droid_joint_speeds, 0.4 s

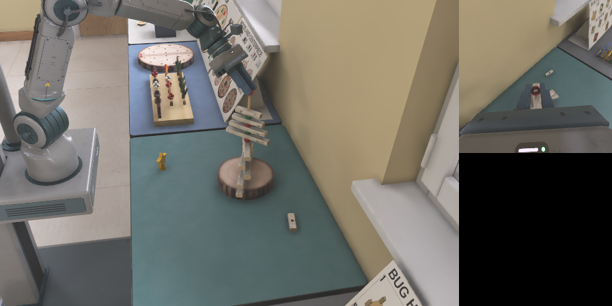R joints 30 18 44 100 -63 53 -95, 640 -61 338, 54 -47 -70, -66 -75 1, 18. Torso joints 409. Camera 384 -1112 910, 15 79 -59, 98 -18 2

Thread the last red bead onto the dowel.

[-0.05, 0.05, -0.05, 0.10, -0.13, -0.06, 0.17, 0.91, 0.000]
